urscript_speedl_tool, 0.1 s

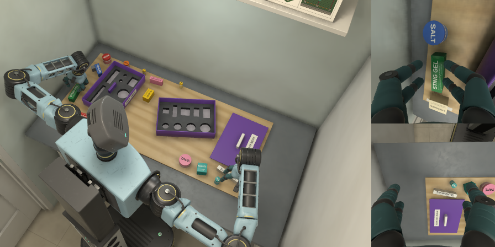R 254 1336 536, 0 100 0, -90 0 43, 112, tips 19 -66 131, 19 66 131, -19 66 131, -19 -66 131. L -496 1490 1103, -31 95 10, 90 32 -30, 36, tips 19 26 131, 19 -26 131, -19 -26 131, -19 26 131. Base. Camera 1555, 3 86 51, 100 -3 0

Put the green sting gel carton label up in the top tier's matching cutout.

speedl(in_tool([0.000, 0.000, 0.000, 0.00, 0.00, 0.00]), a=5) # right
rq_move(0) # right
set_thumb([0.000, 0.000, 0.000]) # right
set_index([0.000, 0.000, 0.000]) # right
set_middle([0.000, 0.000, 0.000]) # right
set_ring([0.000, 0.000, 0.000]) # right
speedl(in_tool([0.009, 0.015, 0.043, 0.00, 0.00, 0.00]), a=5) # left
rq_move(174) # left
set_thumb([0.000, 0.000, 0.000]) # left
set_index([0.000, 0.000, 0.000]) # left
set_middle([0.000, 0.000, 0.000]) # left
set_ring([0.000, 0.000, 0.000]) # left
set_base([0.000, 0.000, 0.00])
